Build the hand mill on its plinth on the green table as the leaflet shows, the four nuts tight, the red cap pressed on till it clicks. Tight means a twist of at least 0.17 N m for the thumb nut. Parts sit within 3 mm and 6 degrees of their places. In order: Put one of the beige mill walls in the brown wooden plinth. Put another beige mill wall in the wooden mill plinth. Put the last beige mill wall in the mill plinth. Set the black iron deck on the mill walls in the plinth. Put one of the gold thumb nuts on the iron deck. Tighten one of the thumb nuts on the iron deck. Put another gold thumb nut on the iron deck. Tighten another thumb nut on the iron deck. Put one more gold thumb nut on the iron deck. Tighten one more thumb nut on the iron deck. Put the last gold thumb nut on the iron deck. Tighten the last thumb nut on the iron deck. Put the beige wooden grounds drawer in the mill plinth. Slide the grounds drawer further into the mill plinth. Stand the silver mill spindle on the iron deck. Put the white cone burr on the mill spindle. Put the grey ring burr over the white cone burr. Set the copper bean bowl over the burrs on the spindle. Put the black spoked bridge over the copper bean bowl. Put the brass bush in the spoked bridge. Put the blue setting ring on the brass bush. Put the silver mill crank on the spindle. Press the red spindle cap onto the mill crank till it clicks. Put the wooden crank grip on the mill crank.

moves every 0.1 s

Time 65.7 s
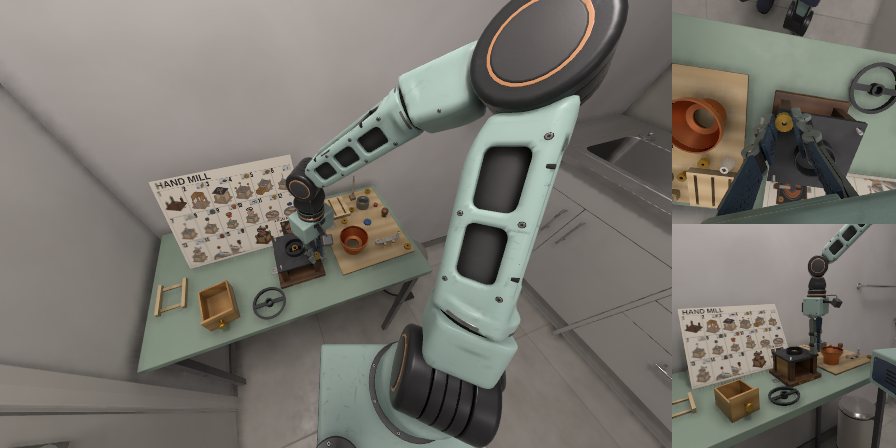C550 R485643336501600500422501437022e542516306

R500500500500553500500
R500500501500555500500
R500500501500556500500
R500500501500555500500
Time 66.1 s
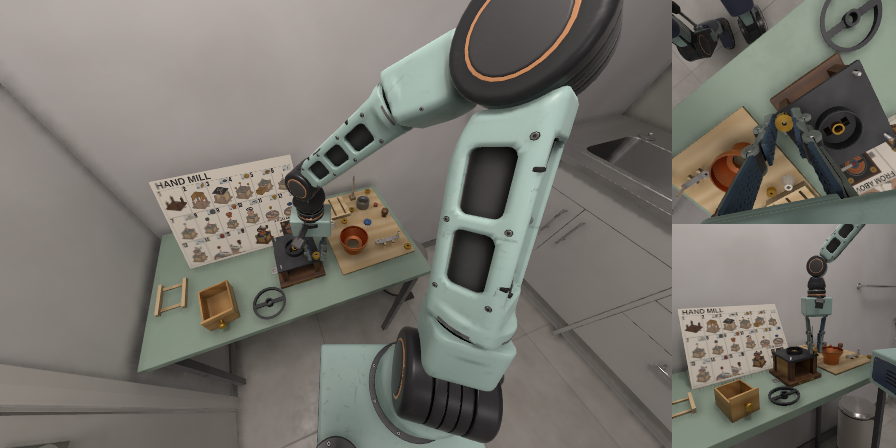C550 R484643337501600500401501512022e535512301

R500500501500556500500
R500500501501556500500
R500500501501557500500
R501500501500555500500
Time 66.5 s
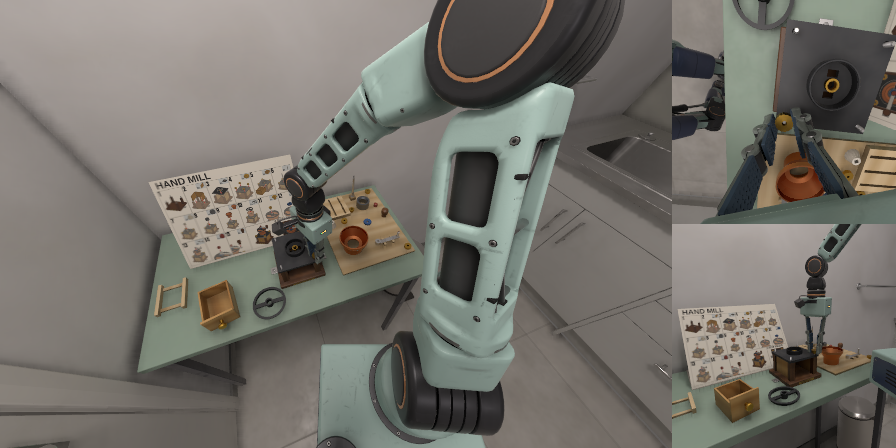C550 R484643337500600500435500576022e528509297

R501500501500556500500
R501500501500555500500
R501500501500556500500
R501499501500556500500
